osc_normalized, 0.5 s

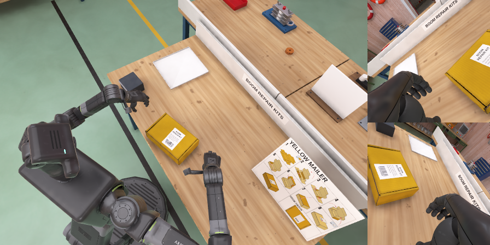R 365 -337 991, 0 0 -100, 89 45 0, 60, tips 15 9 124, 21 84 126, 4 85 125, -12 84 122, -27 87 109. L 446 125 990, 0 0 -100, -94 35 0, 50, tips 15 -14 124, 21 -79 126, 4 -80 126, -13 -80 122, -27 -81 110. Base. Camera 24 -417 2060, 39 25 -89, 55 -83 1

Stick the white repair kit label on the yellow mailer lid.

[0.007, -0.003, -0.005, 0.002, -0.009, -0.003, -0.25, 0.000, 0.000, 0.000, 0.000, 0.000, 0.000, 0.000, 0.000, 0.000, 0.000, 0.000, 0.000, 0.000, 0.000, 0.000, 0.010, -0.001, 0.000, -0.001, 0.000, -0.010, -0.05, 0.000, 0.000, 0.000, 0.000, 0.000, 0.000, 0.000, 0.000, 0.000, 0.000, 0.000, 0.000, 0.000, 0.000, 0.000, 0.000, 0.000, 0.000]
